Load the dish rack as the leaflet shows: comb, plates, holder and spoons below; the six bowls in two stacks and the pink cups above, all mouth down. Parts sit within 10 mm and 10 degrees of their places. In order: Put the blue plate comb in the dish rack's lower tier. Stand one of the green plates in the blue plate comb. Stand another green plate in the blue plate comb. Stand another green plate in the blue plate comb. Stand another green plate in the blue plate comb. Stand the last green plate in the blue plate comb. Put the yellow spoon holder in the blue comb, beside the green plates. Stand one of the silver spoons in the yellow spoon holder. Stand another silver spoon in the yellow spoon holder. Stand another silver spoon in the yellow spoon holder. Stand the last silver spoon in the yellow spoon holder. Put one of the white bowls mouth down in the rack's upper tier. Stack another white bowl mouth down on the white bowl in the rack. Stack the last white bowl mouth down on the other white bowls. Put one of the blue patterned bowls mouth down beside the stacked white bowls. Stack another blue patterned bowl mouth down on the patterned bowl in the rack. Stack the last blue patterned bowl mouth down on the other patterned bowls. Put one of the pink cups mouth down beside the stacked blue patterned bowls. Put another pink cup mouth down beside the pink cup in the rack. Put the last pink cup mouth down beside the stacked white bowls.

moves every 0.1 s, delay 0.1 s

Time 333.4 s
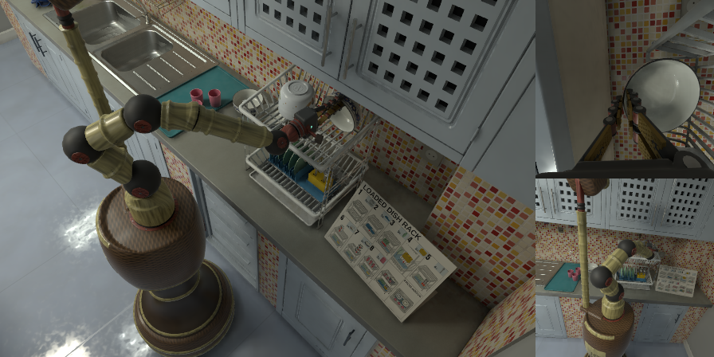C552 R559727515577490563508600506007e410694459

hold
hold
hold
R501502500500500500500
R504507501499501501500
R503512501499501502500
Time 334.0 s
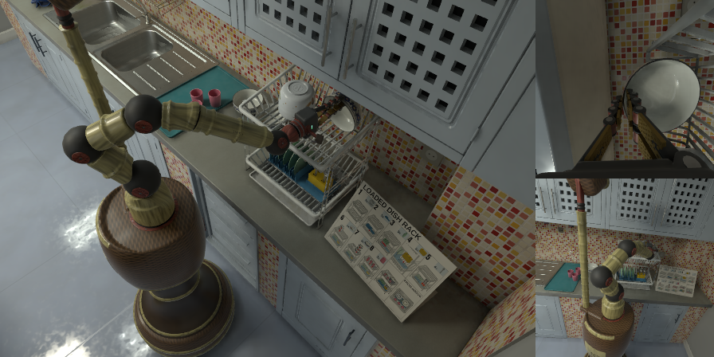C552 R560728515577490563508600506007e411694459

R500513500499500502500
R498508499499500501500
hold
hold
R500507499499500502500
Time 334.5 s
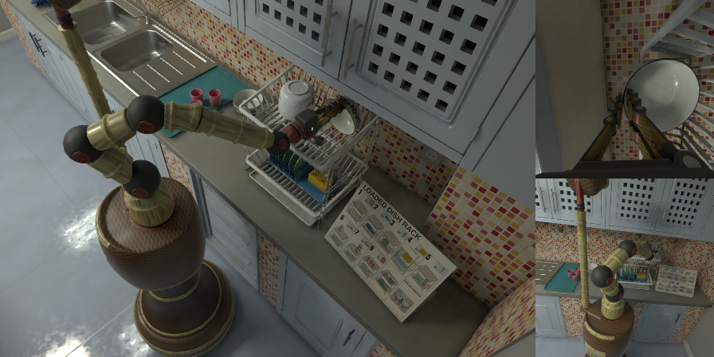C552 R561731516578492562507600505007e413695459

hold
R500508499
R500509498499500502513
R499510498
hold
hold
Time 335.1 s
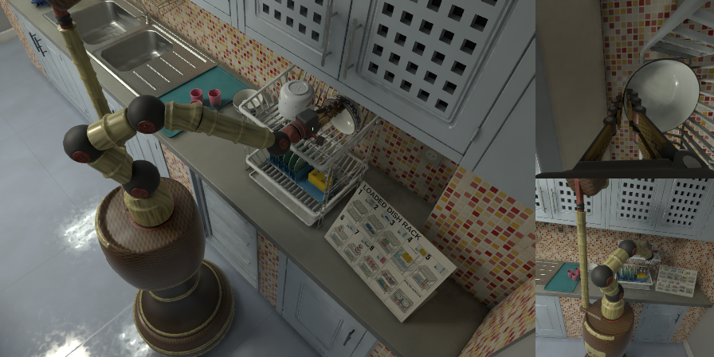C552 R561731516578492563506600505007e413695459

hold
hold
R498504498498500502500
R491503493497500504500
R485504487495501507500
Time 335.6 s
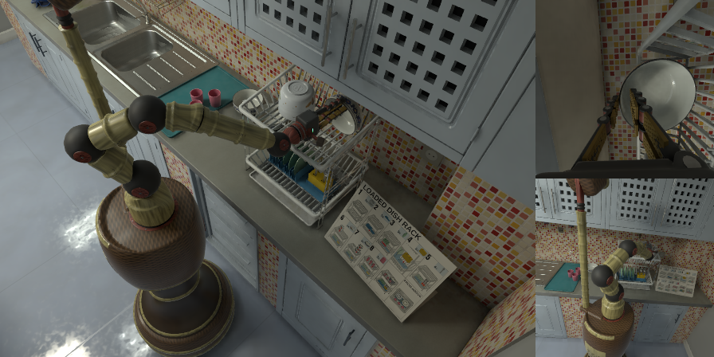C552 R561733516578493563505600504022e413695459

R482505485494501508500
R483506485494500508500
R485507486494500507500
R485507487494500507500
R486504487494500508500
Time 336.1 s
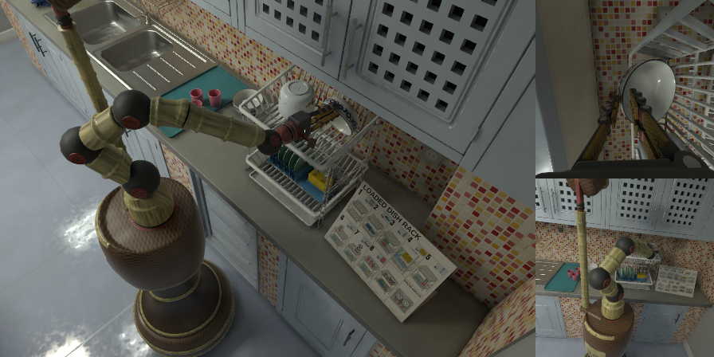C552 R553734510578508562494600495021e404688457

R487501488494500507540
R489502490496500505540
R489504491498500503540
R489504492498500503540
R490503492497500504540
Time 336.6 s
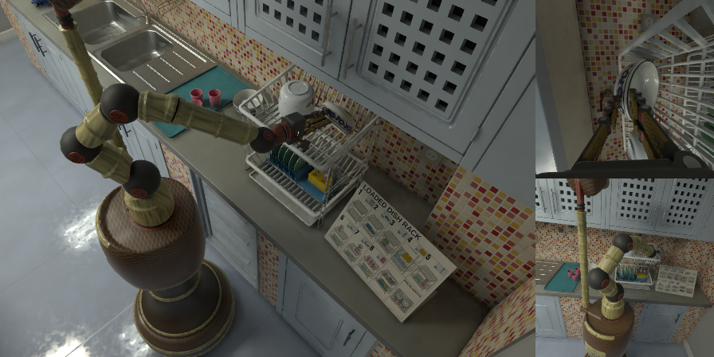C552 R547737505577520561484598487021e398683457

R492504493495500506540
R494506495494500508540
R496507496493500508540
R497508497493499509540
R499509500492499509540
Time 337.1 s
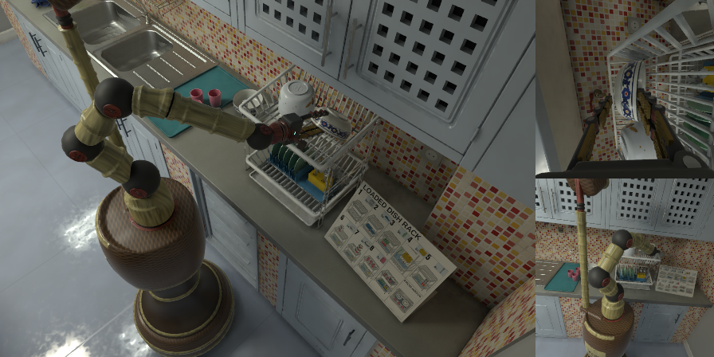C552 R544740502574534558473594479055e397677457

R502510503492500510540
R505510505493500509540
R508510507493500508540
R510510509494500507540
R512509511494500507500
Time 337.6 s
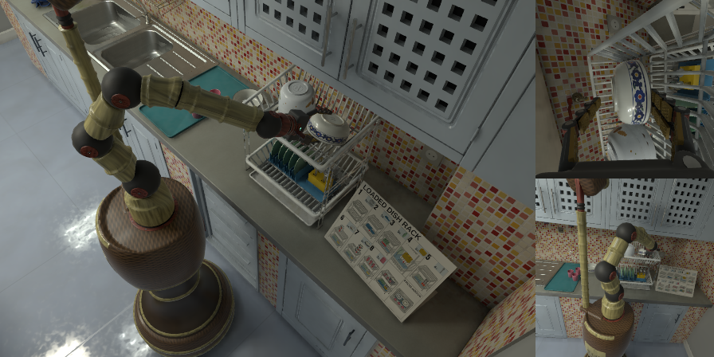C552 R546746504566554553459584466100e405669458

R513510512494500507500
R513510511495500507500
R508510507495500507500
R501507502494500507500
R493502496496500505500
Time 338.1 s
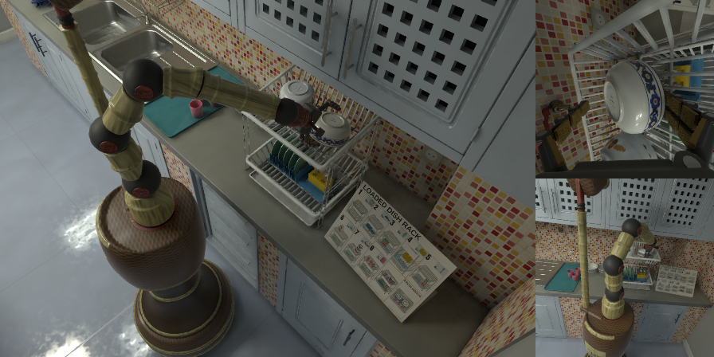C552 R552752509558566547449575458131e418666461

R489499492498500502500
R493496494
R500495499
R507497504
R510499507
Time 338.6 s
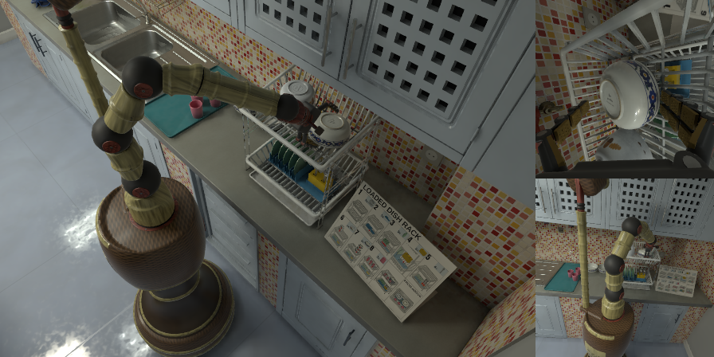C552 R550753508555572543445570454131e418664461

hold
hold
hold
R498497498
hold
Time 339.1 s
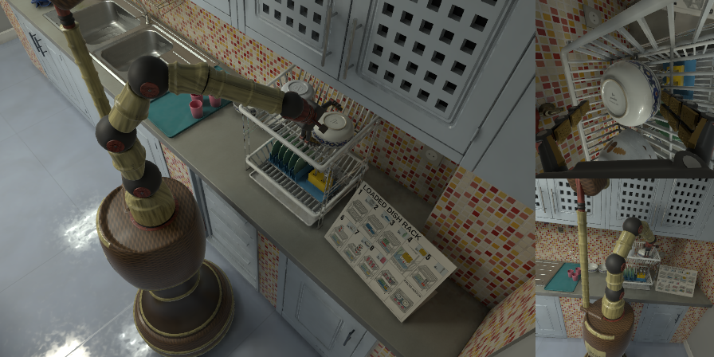C552 R553753510555572543445570454131e420664462

hold
R497494497
R493488495
R489481492
R487478490
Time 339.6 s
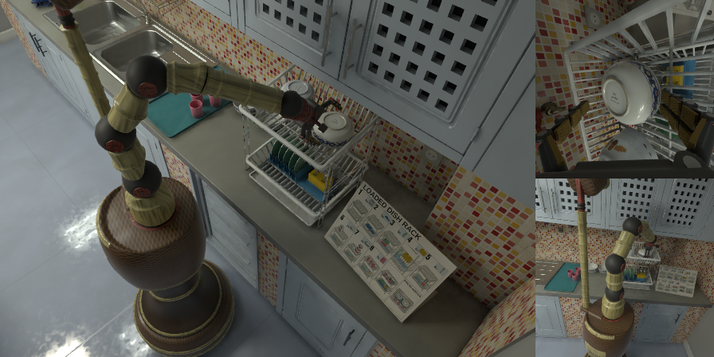C552 R552751510555572543445570454131e418664461

R487472489
R488469489
R489472491
R492478493
R495488496
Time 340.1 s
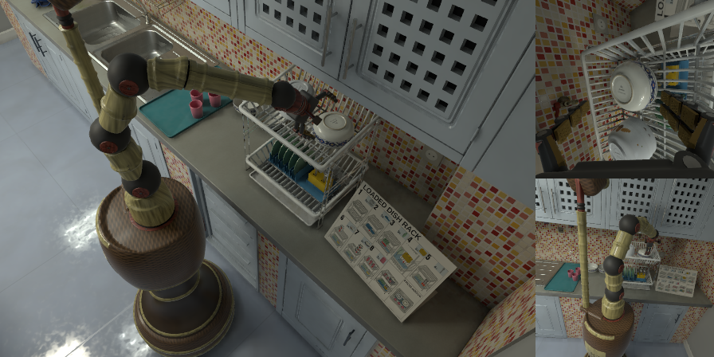C552 R546737505555572543445570454131e409660459

hold
R500498499
hold
hold
hold
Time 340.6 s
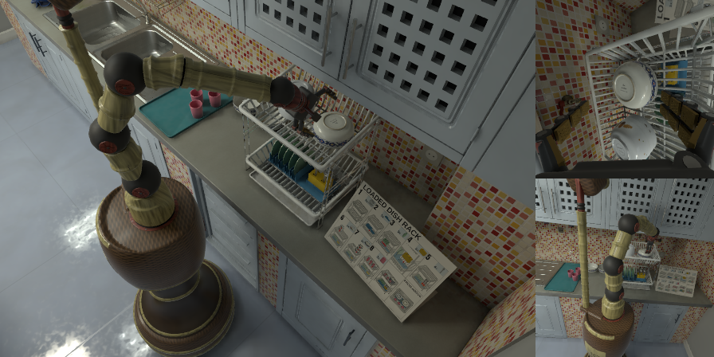C552 R545735504554572543445569454131e407660459

R497498499
R496497498
hold
hold
hold
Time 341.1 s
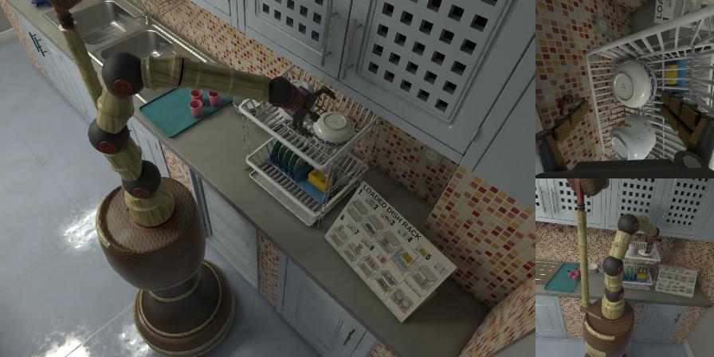C552 R544734504555572543445570454131e406659458

R498498499501501500460
R487495499503502498460
R474491498506504496460
R459486496510506494500
R449484495513507493500
R446486496515508493460
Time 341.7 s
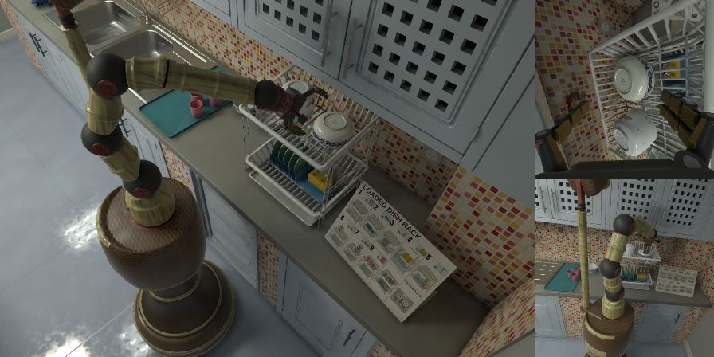C552 R535732503561565546446576464130e393659456

R448489497515508495460
R451492498515508497460
R453494499516509499460
R453498499516509501460
R454500499515510502460e447524480
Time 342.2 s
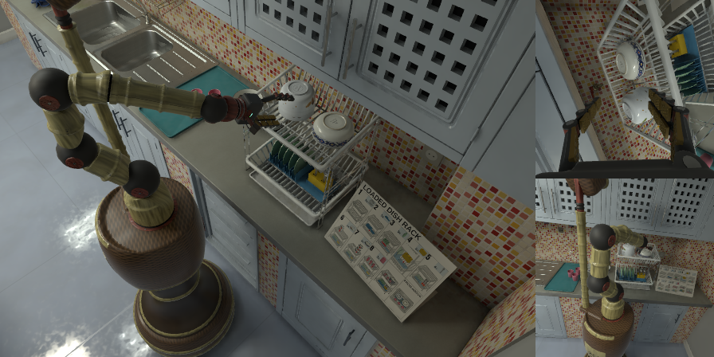C552 R510727502573546550451587493094e358668451

R456504501514510504460e454522472
R459507503514510505460
R462510505513511506466
R466514506513511507500
R471515507512510508500
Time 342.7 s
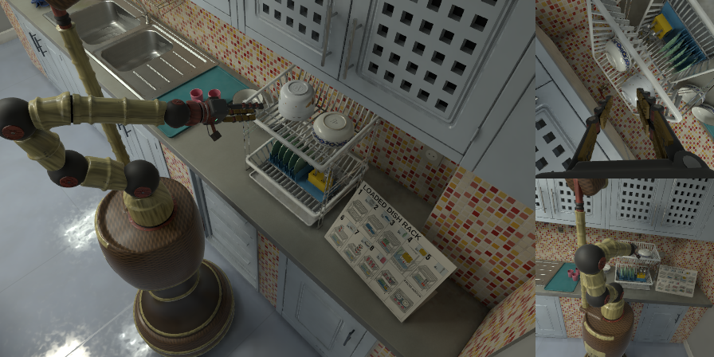C552 R484730503581536546448580529044e336679434

R475517508510510508500
R478520510508510508500
R479521511508509509500
R479522513508509509500
R479526516508510510500
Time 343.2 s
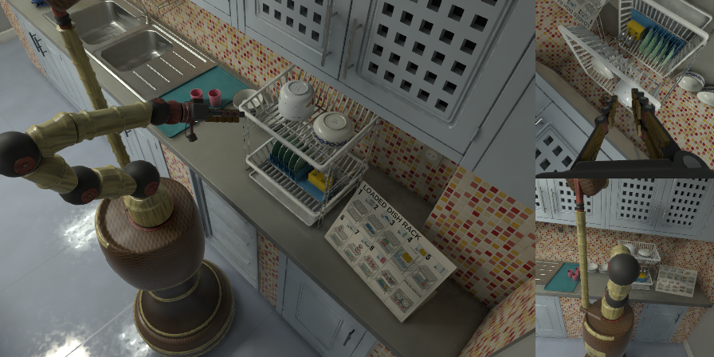C552 R470740507584540537445564553028e351678406

R479529519508511511500
R481532521508512512500
R482534523507513512500
R485537525507512512500
R487538527507512513500
